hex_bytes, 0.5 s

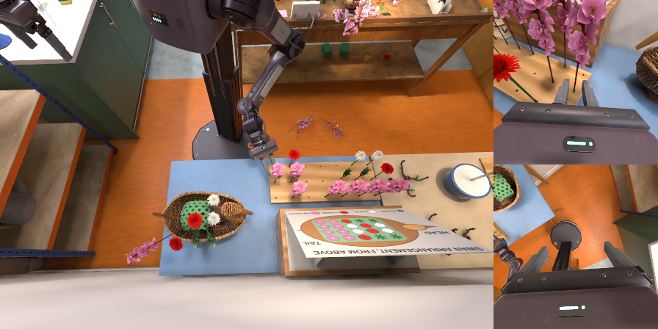R -530 424 505, -1 100 0, -92 0 39, 110. L 91 882 333, 39 48 -79, -90 4 -43, 24. Base. Camera 960, -2 92 38, 100 2 0

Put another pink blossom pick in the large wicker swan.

8087F880180080080000080180D9C27FE7E7820C71800800800
